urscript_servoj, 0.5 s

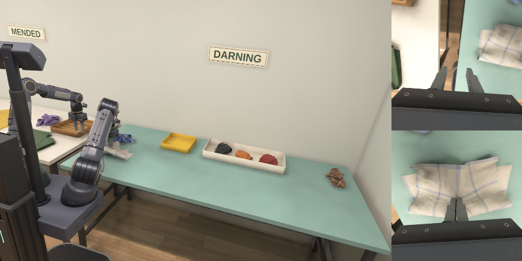R joints -24 56 1 69 -21 64 37, 550 7 67, 1 0 -100, -3 -100 0, 2. L joints -10 31 -6 83 -18 68 11, 519 218 152, 0 0 -100, 1 -100 0, 40. Torso joints 457. Base. Camera -740 -907 861, 89 23 -40, 28 -96 8
servoj([-0.4215, 0.9811, 0.0171, 1.2066, -0.3691, 1.1242, 0.6463]) # right
rq_move(251) # right
servoj([-0.1672, 0.5372, -0.1124, 1.4550, -0.3128, 1.1882, 0.1973]) # left
rq_move(163) # left
set_torso([0.457])
set_base([0.000, 0.000, 0.0000])

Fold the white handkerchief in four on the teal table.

servoj([-0.4108, 1.0227, 0.0083, 1.2234, -0.3757, 1.0671, 0.6523]) # right
rq_move(246) # right
